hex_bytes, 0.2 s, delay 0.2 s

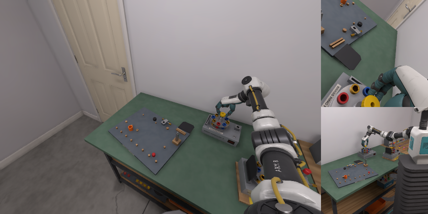R 384 509 574, 0 100 0, -83 1 56, 26, tips 15 26 124, 23 67 125, 6 67 125, -10 43 56, -22 42 51. Base. Head -22 38. Camera 1524, 0 62 78, 100 0 0

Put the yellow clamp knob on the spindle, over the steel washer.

80280083E800800800E0C800800800800800800800800800800800800800800800800800800800800
